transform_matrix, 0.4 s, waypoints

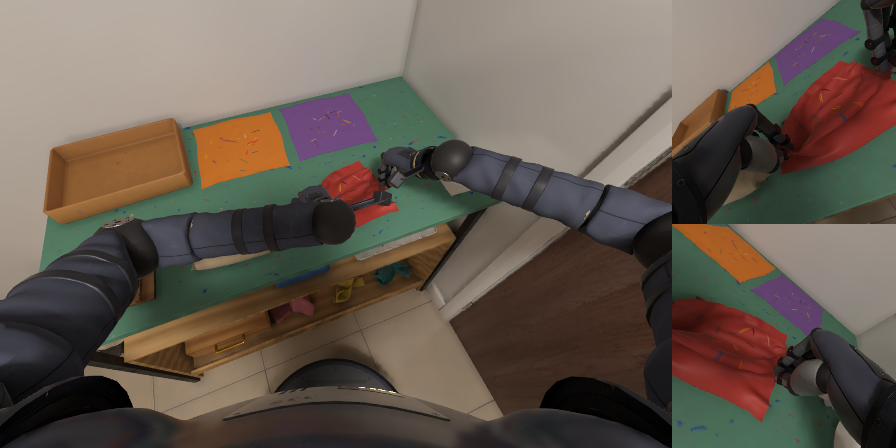R 589 -124 841, 7 11 -99, 88 46 12, 0, tips 15 43 124, 21 52 126, 4 52 125, -12 51 121, -28 53 109. L 487 34 841, 12 0 -99, -91 -39 -12, 0, tips 10 -45 123, 21 -52 126, 4 -59 123, -12 -50 122, -28 -52 109. Base. Head 0 58. Camera 119 0 1404, 53 0 -85, 0 -100 0
right matrix: -0.472 0.879 0.071 0.589 0.879 0.463 0.113 -0.124 0.067 0.115 -0.991 0.841; gripper: 0.000; thumb: 0.015 0.043 0.124; index: 0.021 0.052 0.126; middle: 0.004 0.052 0.125; ring: -0.012 0.051 0.121; little: -0.028 0.053 0.109
left matrix: 0.390 -0.913 0.124 0.487 -0.920 -0.392 0.004 0.034 0.045 -0.116 -0.992 0.841; gripper: 0.000; thumb: 0.010 -0.045 0.123; index: 0.021 -0.052 0.126; middle: 0.004 -0.059 0.123; ring: -0.012 -0.050 0.122; little: -0.028 -0.052 0.109
base: 0.000 0.000 0.000
head: 0.002 1.014

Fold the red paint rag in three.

right matrix: -0.471 0.880 0.055 0.589 0.879 0.465 0.104 -0.123 0.066 0.098 -0.993 0.840; gripper: 0.012; thumb: 0.015 0.026 0.126; index: 0.022 0.068 0.127; middle: 0.004 0.065 0.126; ring: -0.013 0.070 0.124; little: -0.029 0.067 0.112
left matrix: 0.391 -0.912 0.124 0.487 -0.919 -0.393 0.004 0.035 0.045 -0.116 -0.992 0.842; thumb: 0.020 -0.073 0.107; index: 0.019 -0.032 0.116; middle: 0.004 -0.054 0.122
base: 0.000 0.000 -0.001
head: 0.003 1.013
